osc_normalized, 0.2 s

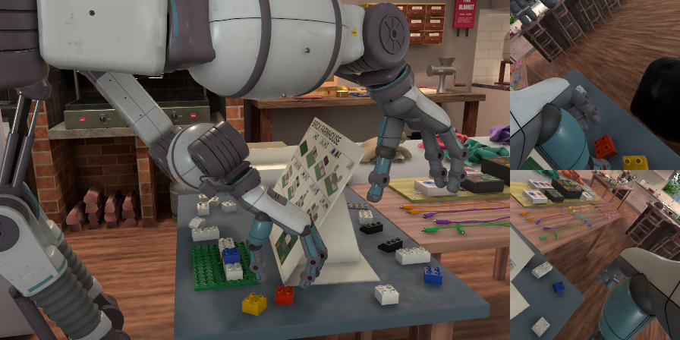R 505 -611 1013, 1 0 -100, 100 -1 1, 119, tips 21 -14 152, 30 130 154, 6 130 155. L 346 -481 832, 0 0 -100, -85 52 0, 56, tips 21 -19 153, 34 -96 154, 9 -97 154. Base. Camera -4 -1130 1224, 40 88 -26, 91 -42 -2

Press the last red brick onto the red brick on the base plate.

[0.000, 0.000, 0.000, 0.000, 0.000, 0.000, -1.00, 0.000, 0.000, 0.000, 0.000, 0.000, 0.000, 0.000, 0.000, 0.000, 0.003, 0.000, -0.096, 0.000, 0.000, -0.021, 0.23, 0.000, -0.039, 0.000, 0.000, 0.040, 0.004, 0.004, 0.040, 0.004, 0.000, 0.000, 0.000]
